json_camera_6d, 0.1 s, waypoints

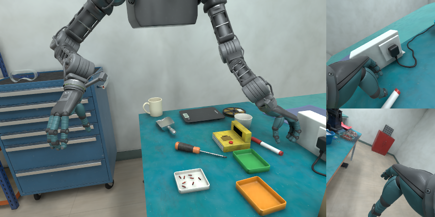R -259 83 583, 13 96 25, -26 27 -93, 96, tips 15 -12 123, 21 106 124, 4 106 125, -13 107 122. L 459 116 734, 10 98 19, -100 10 -1, 40, tips 15 -19 124, 21 -74 125, 4 -75 125, -12 -75 122. Base. Camera 1196, -6 -93 -35
{"right": {"position": [-0.259, 0.083, 0.583], "rotation": [0.956, -0.055, -0.288, -0.263, 0.273, -0.925], "gripper": 0.096, "thumb": [0.015, -0.012, 0.123], "index": [0.021, 0.106, 0.124], "middle": [0.004, 0.106, 0.125], "ring": [-0.013, 0.107, 0.122]}, "left": {"position": [0.459, 0.116, 0.734], "rotation": [0.030, 0.190, -0.981, -0.995, 0.099, -0.011], "gripper": 0.040, "thumb": [0.015, -0.019, 0.124], "index": [0.021, -0.074, 0.125], "middle": [0.004, -0.075, 0.125], "ring": [-0.012, -0.075, 0.122]}, "base": [0.000, 0.000, 0.000]}

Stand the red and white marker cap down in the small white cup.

{"right": {"position": [-0.259, 0.083, 0.583], "rotation": [0.956, -0.055, -0.288, -0.263, 0.273, -0.925], "gripper": 0.096, "thumb": [0.015, -0.012, 0.123], "index": [0.021, 0.106, 0.124], "middle": [0.004, 0.106, 0.125], "ring": [-0.013, 0.107, 0.122]}, "left": {"position": [0.445, 0.110, 0.730], "rotation": [0.184, 0.173, -0.968, -0.978, 0.131, -0.162], "gripper": 0.040, "thumb": [0.015, -0.020, 0.124], "index": [0.021, -0.074, 0.125], "middle": [0.004, -0.074, 0.125], "ring": [-0.012, -0.075, 0.122]}, "base": [0.000, 0.000, 0.000]}
